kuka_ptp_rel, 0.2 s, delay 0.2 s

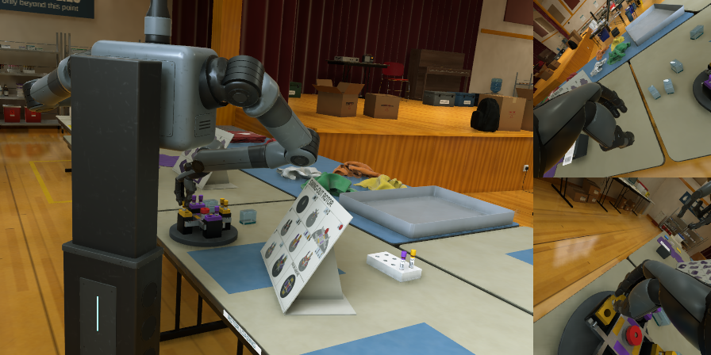R joints 46 32 -85 106 29 -43 31, 414 113 926, 0 2 -100, 40 92 2, 7, tips 17 35 124, 25 59 124, 6 58 125, -13 42 57. L joints 17 68 -17 104 73 -59 -4, 590 362 1089, 0 0 -100, -89 46 0, 39, tips 17 -19 124, 26 -74 125, 6 -75 124, -13 -40 66. Torso joints 818. Base. Camera -1066 -732 1425, 91 34 -23, 37 -93 8

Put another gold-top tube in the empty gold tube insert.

R: GRIP(5.9)
R: SET_thumb({thumb_x -1.0, thumb_y -11.1, thumb_z 3.0})
R: SET_index({index_x 0.0, index_y 6.0, index_z 1.1})
R: SET_middle({middle_x 0.0, middle_y 7.1, middle_z 2.1})
L: GRIP(39.0)
